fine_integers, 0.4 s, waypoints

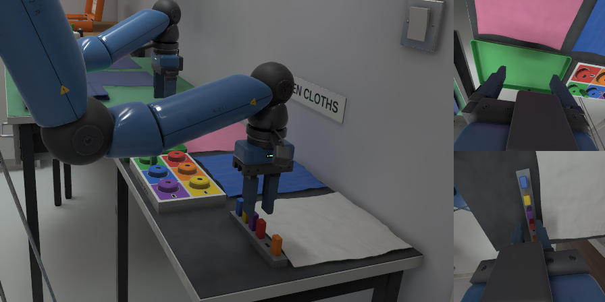R 513 -155 74, 0 1 -100, 100 2 0, 27. L 492 407 130, 0 0 -100, 0 -100 0, 94. Base. Camera 127 -882 472, 38 86 -34, 92 -38 7
51303,-15534,7401,-21964,-22366,-12,2675,49181,40664,13009,31414,1,-5,9400,0,0,0

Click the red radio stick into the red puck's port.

51645,-16377,4523,-22050,-22346,-80,2675,49140,40678,12999,31422,3,-1,9400,-2,3,1
